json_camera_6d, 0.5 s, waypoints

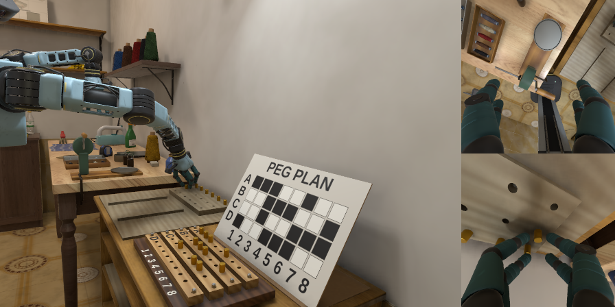R -177 122 1341, 21 84 50, -83 -12 55, 24, tips 19 -20 131, 19 20 131, -19 19 131, -19 -19 131. L -574 -183 1326, -4 99 15, 84 11 -54, 112, tips 19 66 131, 19 -66 131, -19 -66 131, -19 66 131. Base. Camera 383, 4 -99 -15
{"right": {"position": [-0.177, 0.122, 1.341], "rotation": [-0.523, 0.527, -0.670, -0.826, -0.119, 0.551], "gripper": 0.024, "thumb": [0.019, -0.020, 0.131], "index": [0.019, 0.020, 0.131], "middle": [-0.019, 0.019, 0.131], "ring": [-0.019, -0.019, 0.131]}, "left": {"position": [-0.574, -0.183, 1.326], "rotation": [0.547, -0.105, 0.830, 0.836, 0.115, -0.536], "gripper": 0.112, "thumb": [0.019, 0.066, 0.131], "index": [0.019, -0.066, 0.131], "middle": [-0.019, -0.066, 0.131], "ring": [-0.019, 0.066, 0.131]}, "base": [0.000, 0.000, 0.000]}

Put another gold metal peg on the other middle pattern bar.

{"right": {"position": [-0.177, 0.122, 1.341], "rotation": [-0.523, 0.526, -0.671, -0.826, -0.119, 0.551], "gripper": 0.000, "thumb": [0.019, -0.011, 0.131], "index": [0.019, 0.010, 0.131], "middle": [-0.019, 0.012, 0.131], "ring": [-0.019, -0.012, 0.131]}, "left": {"position": [-0.574, -0.183, 1.326], "rotation": [0.547, -0.105, 0.830, 0.836, 0.115, -0.537], "gripper": 0.112, "thumb": [0.019, 0.066, 0.131], "index": [0.019, -0.066, 0.131], "middle": [-0.019, -0.066, 0.131], "ring": [-0.019, 0.066, 0.131]}, "base": [0.000, 0.000, 0.000]}
